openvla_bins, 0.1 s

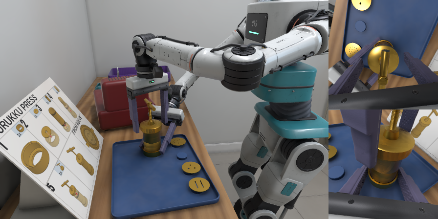R -42 134 822, -35 79 -51, -90 -14 41, 69. L -45 48 788, 4 92 39, -82 26 -51, 101. Base. Camera 461, -3 -92 -38

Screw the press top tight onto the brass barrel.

128 128 128 128 128 128 117 128 128 128 126 89 112 202 128 128 128
